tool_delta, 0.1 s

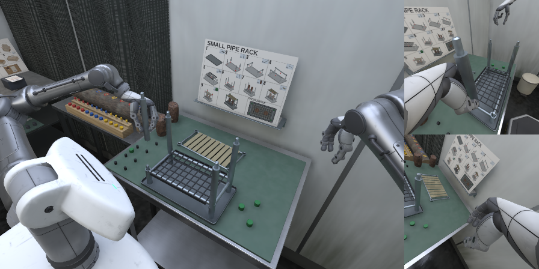R 379 408 480, 0 100 -1, 6 1 100, 35, tips 14 25 134, 26 77 136, 6 76 135, -11 43 71. L -188 503 703, 16 88 -45, -95 1 -32, 15, tips 16 -32 134, 25 -63 135, 6 -63 135, -11 -47 60. Base. Camera 745, 3 60 80, 100 -4 0

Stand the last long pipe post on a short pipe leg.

R500500500500500500501t500500500i500500500m500500500r500500500 L513506524491500516485t499487497i499505498m500508496r500501500 B500500500
